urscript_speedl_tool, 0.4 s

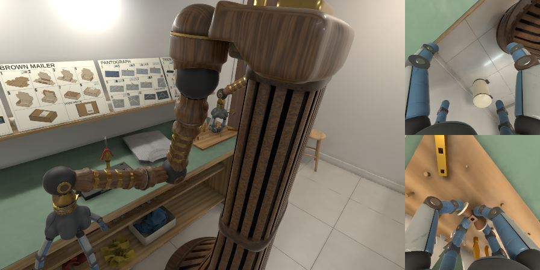R 192 746 1628, 1 100 0, -69 0 -72, 66, tips 0 -42 179, 17 0 181, 0 43 180, -18 0 181. L -360 723 518, 0 100 0, 56 0 83, 195, tips 0 110 179, 110 0 179, 0 -110 179, -110 0 179. Base. Camera 791, 4 45 89, 100 -10 0

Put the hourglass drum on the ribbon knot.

speedl(in_tool([0.000, 0.000, -0.057, 0.00, 0.00, 0.00]), a=5) # right
rq_move(188) # right
set_thumb([0.000, 0.000, 0.000]) # right
set_index([0.000, 0.000, 0.000]) # right
set_middle([0.000, 0.000, 0.000]) # right
set_ring([0.000, 0.000, 0.000]) # right
speedl(in_tool([0.000, 0.000, 0.000, 0.00, 0.00, 0.00]), a=5) # left
rq_move(0) # left
set_thumb([0.000, 0.000, 0.000]) # left
set_index([0.000, 0.000, 0.000]) # left
set_middle([0.000, 0.000, 0.000]) # left
set_ring([0.000, 0.000, 0.000]) # left
set_base([0.000, 0.000, 0.000])
